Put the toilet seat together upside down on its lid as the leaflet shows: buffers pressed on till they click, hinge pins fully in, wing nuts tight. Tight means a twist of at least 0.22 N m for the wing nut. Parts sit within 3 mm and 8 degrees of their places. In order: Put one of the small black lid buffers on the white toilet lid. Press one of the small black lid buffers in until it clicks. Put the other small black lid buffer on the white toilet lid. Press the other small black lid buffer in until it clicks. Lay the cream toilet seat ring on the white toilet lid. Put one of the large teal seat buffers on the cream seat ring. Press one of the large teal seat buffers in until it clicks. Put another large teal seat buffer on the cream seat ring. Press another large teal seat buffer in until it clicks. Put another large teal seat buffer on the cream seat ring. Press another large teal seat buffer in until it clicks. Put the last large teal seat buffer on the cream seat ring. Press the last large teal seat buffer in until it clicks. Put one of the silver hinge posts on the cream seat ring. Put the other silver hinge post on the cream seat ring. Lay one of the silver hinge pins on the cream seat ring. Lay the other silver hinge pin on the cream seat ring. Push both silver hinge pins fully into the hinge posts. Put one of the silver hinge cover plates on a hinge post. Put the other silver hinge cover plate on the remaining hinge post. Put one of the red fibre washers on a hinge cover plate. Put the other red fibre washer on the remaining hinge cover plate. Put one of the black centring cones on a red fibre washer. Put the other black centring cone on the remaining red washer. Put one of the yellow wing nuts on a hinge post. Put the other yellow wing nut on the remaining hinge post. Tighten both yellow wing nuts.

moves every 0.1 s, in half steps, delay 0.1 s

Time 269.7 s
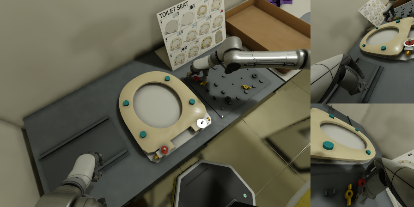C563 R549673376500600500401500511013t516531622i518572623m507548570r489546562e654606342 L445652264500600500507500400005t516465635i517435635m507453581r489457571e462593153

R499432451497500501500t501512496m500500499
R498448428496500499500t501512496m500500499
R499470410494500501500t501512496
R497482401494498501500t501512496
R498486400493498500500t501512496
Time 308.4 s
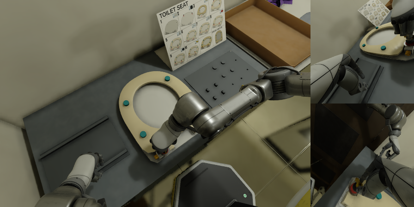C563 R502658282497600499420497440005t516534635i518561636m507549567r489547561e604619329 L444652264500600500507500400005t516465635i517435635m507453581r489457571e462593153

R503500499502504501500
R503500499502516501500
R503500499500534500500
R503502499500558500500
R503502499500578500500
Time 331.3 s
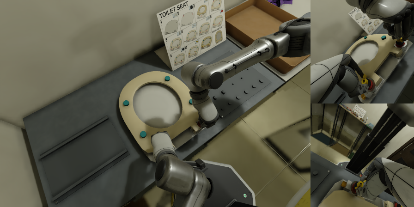C563 R546658311501600501530500405011t515531634i517570636m507547580r489543571e617594355 L504658283500600499510499401010t515468634i517430635m507453580r489456571e481625176

R502500501501616503500i500499500 L501500498501616498500
R503500502501618503500 L501498498499618497500i499501500
R504500501501618503500t500501500e619554446 L498496499499616497500t500499501
R504500498501618503500 L497496498501616496500e398368617
R504500498502618504500i499499499e592592391 L497496498498616496500
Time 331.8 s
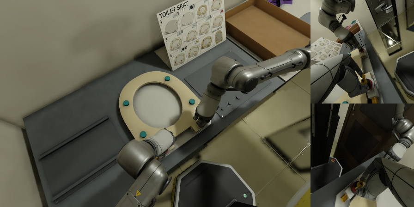C563 R546659311502600500428502430010t515532634i517570636m507547580r489543571e647607343 L504659282498600500416499446011t515468635i516430635m507453580r489456571e443589195

R504500498502618504500 L498494499498616496500t500499500e469440631
R501500498502618504500 L500494500498618496500i500502500
R501498498503618502500e502608317 L503496499497618498500
R501498498503620502500t500501500 L502496501497618501500
R502498497504618501500 L502496501497618501500t500499499
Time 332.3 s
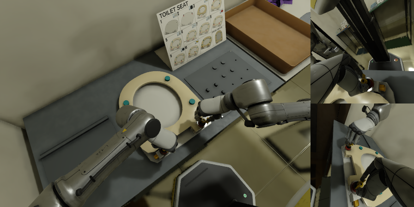C563 R546659311500600498406501533011t515531634i516569635m507547580r489543571e653635299 L503659282500600501414500551010t515468635i516430636m507453580r489456571e441580228

R504498498506614499500 L502496501497614501500
R504500498506604499500t500502500i499499500e420528397 L502496501499604502500i500502500
R502498497506578499500e438512453 L502496501499578502500
R501496498504544498500 L504496501498544503500i500502499
R500488500501498498500 L504488501499496502500
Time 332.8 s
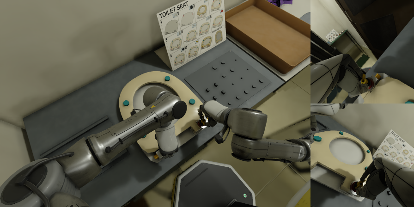C563 R546658311500600500458500591010t515532635i516569635m507547580r489543571e636642273 L503658282501600500477500597010t516468634i516431636m507453580r489456571e448579247

R503478499501454498500 L503478499499454502500t500499500i500502499
R503472499500416500500e554484588 L501472498499418502500e469486443
R502472501500392500500t500500499i500501500e567468628 L503472499500394500500i500499500e462486414
R500480500500384500500t500499500e567446660 L503480499501384498500t500501500e465494396
R501492498497384501500 L501494498501384498500
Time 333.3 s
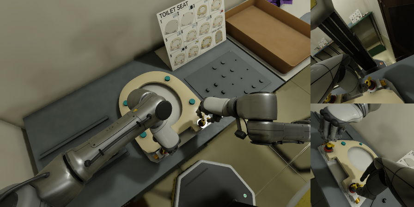C563 R546653311501600502406501535009t516533634i516569635m507547580r489543571e650635300 L504652282499600500415499553008t516467634i517432635m507453580r489456571e440577230

R503496499496384499500 L498500499501384498500
R503496499494382501500 L498498499501382498500
R503496499494382501500e477386654 L499498497503382499500
R502496501496384499500 L502500497504384498500
R502496501496384499500e417408603 L505498496506384499500e554592375
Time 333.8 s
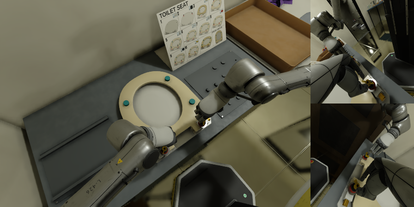C563 R546653311501600503428502431010t515532634i517569635m507547580r489543571e648608342 L503653283500600498415499447009t515468634i517432635m507453580r489456571e439582198

R502494501494384498500 L505498496504384501500
R501494498495384497500 L502498497504382501500
R501494498497384498500 L501498498503382502500
R501496498497388498500 L501498498502386504500
R500500500498396496500e387464510 L503502499502394504500
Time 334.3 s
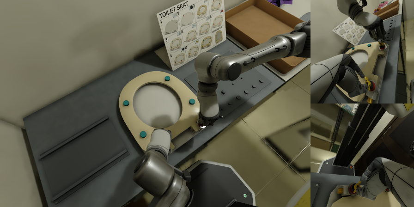C563 R546653311499600501517501402010t515532634i517569635m507547580r489543571e625595355 L503652282502600499497499400010t515468634i517432635m507453580r489456571e461610179

R502514501499422497500 L503516499501422506500
R502528501499456497500 L504530498499456504500
R501528498501504498500 L503528499501504503500
R501518498503548499500 L503520499501548503500
R501508498502584501500 L503510499501584503500
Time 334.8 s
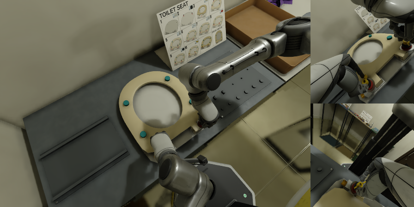C563 R546658311501600501546500411010t515532634i517569635m507547580r489543571e612593355 L503658283500600500528500404010t515468634i517432635m507453580r489456571e480625177

R501502498499606502500 L503502499500606500500
R503500499499616502500 L501498498501616498500
R504500501501618503500 L501496498499618497500i500499500
R504500501501618503500i499500500 L499496497499618497500t500499500
R503500499501618503500e607570421 L498496499499616497500
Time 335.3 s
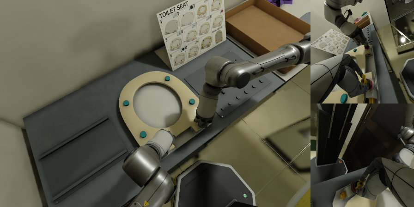C563 R546659311502600501445502416011t515532635i517570635m507547580r489543571e642602348 L504659282499600500429499429011t515469634i516431635m507453580r489456571e443589192

R502498497502618504500t500501499 L496494499499616497500e445386641
R502498497502616504500 L497494501497616498500t500499500
R502498497504618505500e537612336 L501494498497616498500i500501501
R501498498505618503500 L503494499497618498500i500502501
R502498497503618502500t500503499i500497499 L503494499497620498500
